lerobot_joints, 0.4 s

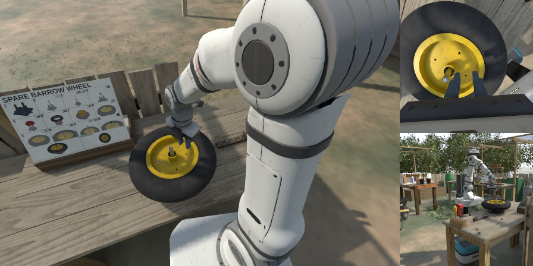R joints -23 7 128 0 44 65, 410 146 231, 1 0 -100, -67 -74 -1, 24. Torso joints 528. Base. Head -7 49. Camera 1 140 757, 65 -8 -75, -13 -99 0
{"j1.pos": -22.6, "j2.pos": 7.5, "j3.pos": 127.7, "j4.pos": 0.0, "j5.pos": 44.3, "j6.pos": 64.6, "grip.pos": 22, "t1.pos": 528.4, "forward.pos": 0.0, "left.pos": 0.0, "turn_left.pos": 0.0, "pan.pos": -7.4, "tilt.pos": 48.9}

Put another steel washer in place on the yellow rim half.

{"j1.pos": -5.3, "j2.pos": 6.1, "j3.pos": 134.9, "j4.pos": -0.6, "j5.pos": 38.7, "j6.pos": 57.9, "grip.pos": 22, "t1.pos": 528.4, "forward.pos": -0.1, "left.pos": 0.0, "turn_left.pos": 0.0, "pan.pos": -7.4, "tilt.pos": 48.9}
